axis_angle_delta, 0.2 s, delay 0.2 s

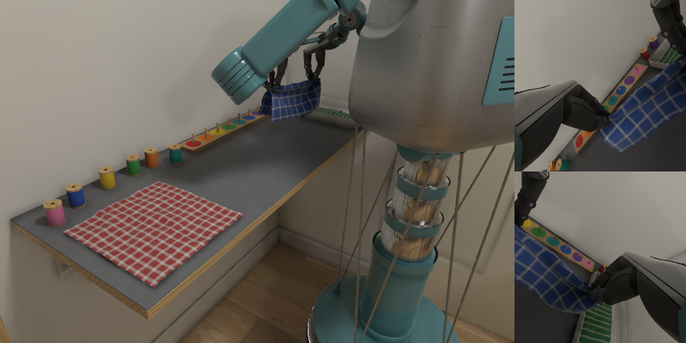R 445 90 165, 1 0 -100, 92 39 1, 0, tips 15 38 125, 21 51 126, 4 51 127. L 372 261 165, 1 1 -100, -92 -39 -2, 0, tips 15 -39 125, 22 -51 126, 6 -50 125. Base. Camera -620 702 461, 82 -33 -47, -36 -93 3

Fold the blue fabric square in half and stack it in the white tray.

right position: 0.0 -0.2 0.0; rotation: -0.09 -0.79 -0.60 0.5; thumb: 0.5 3.9 -2.1; index: -0.3 -2.4 -1.3; middle: 0.1 -1.6 -0.9
left position: 0.2 -0.2 0.0; rotation: 0.01 0.05 -1.00 0.8; thumb: 0.6 -4.0 -2.2; index: -0.4 2.6 -1.4; middle: -0.1 1.2 -0.7
base: 0.0 0.0 0.0
